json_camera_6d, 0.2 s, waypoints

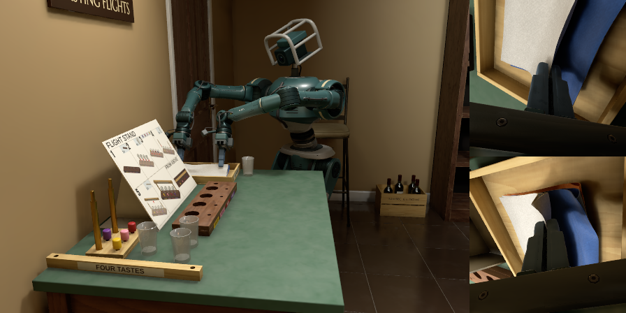R -238 30 1695, -6 96 -26, 18 27 95, 2. L -57 33 1662, -7 97 -25, 16 26 95, 2. Base. Camera 488, -3 -97 -25
{"right": {"position": [-0.238, 0.030, 1.695], "rotation": [-0.981, -0.013, 0.191, 0.181, 0.266, 0.947], "gripper": 0.002}, "left": {"position": [-0.057, 0.033, 1.662], "rotation": [-0.985, -0.023, 0.171, 0.159, 0.261, 0.952], "gripper": 0.002}, "base": [0.000, 0.000, 0.000]}

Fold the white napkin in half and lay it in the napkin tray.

{"right": {"position": [-0.237, 0.035, 1.701], "rotation": [-0.981, -0.013, 0.192, 0.181, 0.267, 0.947], "gripper": 0.001}, "left": {"position": [-0.056, 0.039, 1.669], "rotation": [-0.985, -0.023, 0.172, 0.160, 0.261, 0.952], "gripper": 0.001}, "base": [0.000, 0.000, 0.000]}
